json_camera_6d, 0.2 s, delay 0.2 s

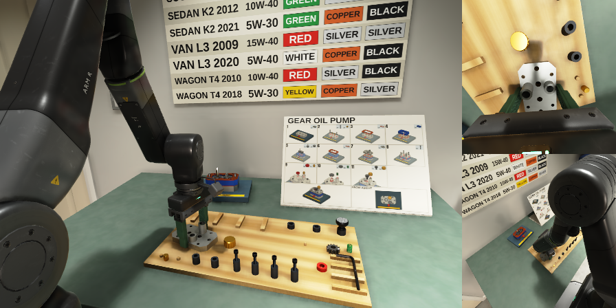R -94 205 682, 5 96 28, -54 26 -80, 68. Base. Camera 410, -5 -96 -28
{"arm": {"position": [-0.094, 0.205, 0.682], "rotation": [0.840, 0.111, -0.532, -0.541, 0.256, -0.801], "gripper": 0.068}, "base": [0.000, 0.000, 0.000]}

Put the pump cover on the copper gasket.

{"arm": {"position": [-0.094, 0.165, 0.682], "rotation": [0.849, 0.106, -0.518, -0.526, 0.259, -0.810], "gripper": 0.058}, "base": [0.000, 0.000, 0.000]}
